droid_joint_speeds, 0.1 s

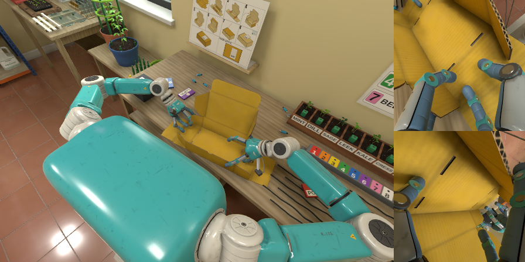R joints 64 69 -61 121 107 -48 -36, 402 -126 60, 0 70 -71, -1 71 70, 107, tips 0 -67 121, 89 0 114, 0 53 123, -98 0 107. L joints 49 62 -45 121 -83 57 -122, 402 127 40, 2 -71 -70, -100 -3 1, 81, tips 0 43 123, 15 0 123, 0 -52 125, -15 0 123. Torso joints 313. Base. Camera -51 -229 733, 51 34 -79, 59 -81 3

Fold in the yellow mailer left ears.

[0.00, 0.00, 0.00, 0.00, 0.00, 0.00, 0.00, 0.01, 0.000, 0.000, 0.000, 0.000, 0.000, 0.000, 0.000, 0.000, 0.000, 0.000, 0.000, 0.000, 0.00, 0.00, 0.00, 0.00, 0.00, 0.00, 0.00, 0.46, 0.000, 0.000, 0.000, 0.000, 0.000, 0.000, 0.000, 0.023, -0.009, 0.000, 0.000, 0.000, 0.000, 0.000, 0.000, 0.00]
